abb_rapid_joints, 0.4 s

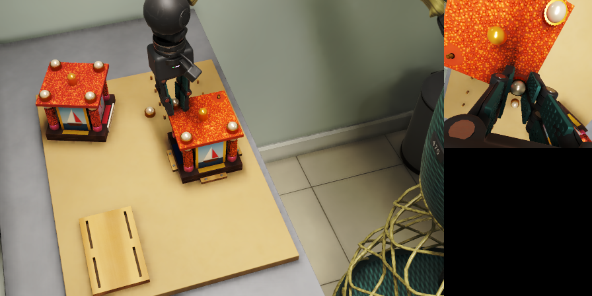R joints 129 44 47 111 -68 -69 -57, 692 -228 160, 0 1 -100, 95 32 0, 22. Torso joints 595. Camera 691 693 1077, -7 -64 -76, -99 11 0
MoveAbsJ [129.4,44.4,46.5,111.3,-67.9,-68.6,-56.5], vmax, fine, tool0;
g_MoveTo 21.8;
Set_torso [595.5];

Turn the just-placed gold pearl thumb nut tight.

MoveAbsJ [133.6,40.8,40.2,111.1,-63.9,-64.5,-8.8], vmax, fine, tool0;
g_MoveTo 16.2;
Set_torso [594.6];
